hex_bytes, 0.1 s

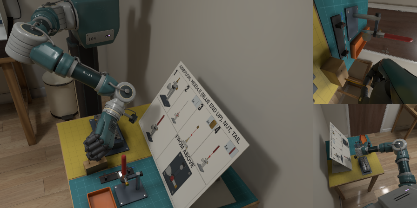R -178 619 527, -77 53 -34, 40 1 -91, 0, tips 17 36 106, 19 54 108, 7 43 70, -10 41 63, -21 40 56. Camera 703, 4 61 79, 100 -7 0

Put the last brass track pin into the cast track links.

7ED7BA7E37E8941804FFF800800800800800800800800800800800800800800800
